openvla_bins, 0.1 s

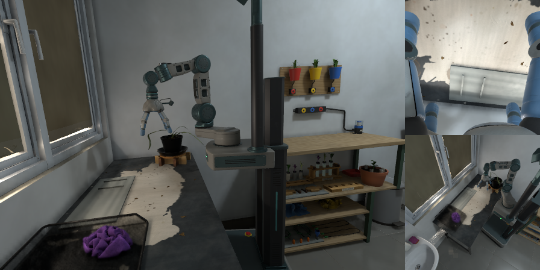R -250 -28 1069, 5 98 18, -46 19 -87, 160, tips 0 -95 157, 95 0 157, 0 94 157, -95 0 157. Base. Camera 424, -5 -98 -18

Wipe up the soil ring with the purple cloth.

126 132 106 127 111 124 255 128 128 128 128 128 128 128 128 128 128 128 128 128 128 128
